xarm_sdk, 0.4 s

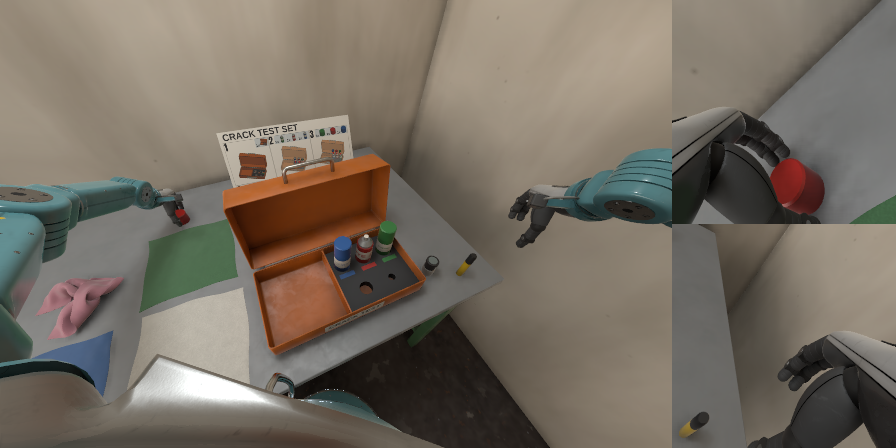R 529 -286 1043, 0 0 -100, 99 -12 0, 66, tips 15 6 124, 21 87 126, 4 88 125. L 512 675 851, 2 1 -100, -79 -62 -2, 66, tips 15 -6 124, 21 -87 125, 4 -88 125. Base. Head 14 49. Camera 128 19 1409, 64 16 -75, 25 -97 0
right.set_servo_cartesian([529.3, -285.5, 1042.5, 179.9, -0.1, 83.1])
right.set_gripper_position(588)
right.move_thumb(14.8, 5.9, 124.3)
right.move_index(21.5, 87.2, 125.5)
right.move_middle(3.9, 87.5, 125.4)
left.set_servo_cartesian([511.8, 675.4, 851.0, -178.8, 0.0, -51.8])
left.set_gripper_position(585)
left.move_thumb(15.3, -6.3, 124.1)
left.move_index(21.3, -87.2, 125.5)
left.move_middle(4.1, -87.5, 125.3)
base.move(0.0, 0.0, 0.0)
head.move(14.3, 48.6)

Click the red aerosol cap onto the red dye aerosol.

right.set_servo_cartesian([529.4, -285.6, 1042.5, 179.9, -0.1, 83.1])
right.set_gripper_position(592)
right.move_thumb(14.7, 6.1, 124.3)
right.move_index(21.5, 86.9, 125.5)
right.move_middle(3.9, 87.7, 125.5)
left.set_servo_cartesian([511.9, 675.2, 843.0, -178.7, 0.0, -51.8])
left.set_gripper_position(588)
left.move_thumb(14.9, -6.0, 124.1)
left.move_index(21.2, -87.7, 125.5)
left.move_middle(4.1, -87.9, 125.3)
base.move(0.1, -0.2, 0.0)
